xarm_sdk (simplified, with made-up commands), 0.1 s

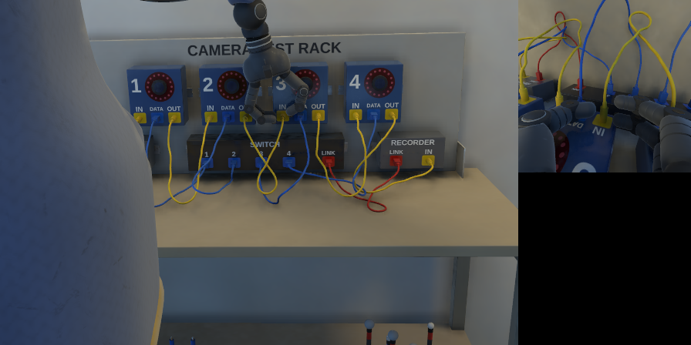R 946 -425 974, 10 -27 -96, 10 96 -26, 26, tips 0 -25 159, 15 23 160, -15 24 160. Camera -501 -284 1294, 95 -5 -30, -6 -100 -3
arm.set_servo_cartesian([945.8, -425.2, 973.7, -164.6, 6.9, 175.9])
arm.set_gripper_position(144)
arm.move_thumb(0.0, -24.8, 158.7)
arm.move_index(15.2, 23.5, 159.9)
arm.move_middle(-15.2, 23.6, 159.7)

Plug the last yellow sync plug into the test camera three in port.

arm.set_servo_cartesian([932.2, -418.4, 992.6, -164.6, 6.9, 175.9])
arm.set_gripper_position(283)
arm.move_thumb(0.0, -38.8, 162.7)
arm.move_index(15.2, 38.5, 165.8)
arm.move_middle(-15.2, 38.6, 165.7)
